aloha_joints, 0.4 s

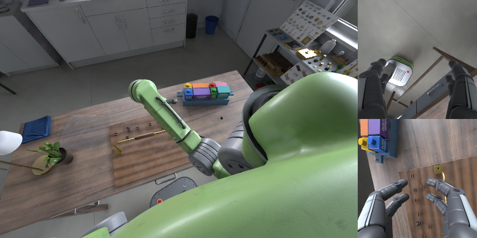R joints -19 -30 82 66 92 155 -35, 447 -161 195, 11 -31 -94, -91 34 -22, 38, tips 18 -27 147, 18 27 147, -18 27 147, -18 -27 147. L joints 93 -17 66 62 122 145 -124, 63 598 124, 0 0 -100, 89 45 0, 126, tips 18 74 147, 18 -74 147, -18 -74 147, -18 74 147. Torso joints 816. Base. Head -30 60. Camera 89 -32 786, 43 -25 -87, -50 -87 0
[1.615, -0.294, 1.152, 1.087, 2.134, 2.532, -2.156, 1.00, 0.018, 0.074, 0.147, 0.018, -0.074, 0.147, -0.018, -0.074, 0.147, -0.018, 0.074, 0.147, -0.326, -0.529, 1.440, 1.146, 1.603, 2.713, -0.617, 0.30, 0.018, -0.027, 0.147, 0.018, 0.027, 0.147, -0.018, 0.027, 0.147, -0.018, -0.027, 0.147, 0.816, 0.000, 0.000, 0.000, -0.523, 1.047]

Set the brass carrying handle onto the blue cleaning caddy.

[1.615, -0.294, 1.152, 1.086, 2.133, 2.532, -2.157, 1.00, 0.018, 0.074, 0.147, 0.018, -0.074, 0.147, -0.018, -0.074, 0.147, -0.018, 0.074, 0.147, -0.422, -0.493, 1.433, 1.119, 1.880, 2.717, -0.496, 0.30, 0.018, -0.027, 0.146, 0.018, 0.027, 0.147, -0.018, 0.027, 0.147, -0.018, -0.027, 0.147, 0.816, 0.000, 0.000, 0.000, -0.523, 1.046]
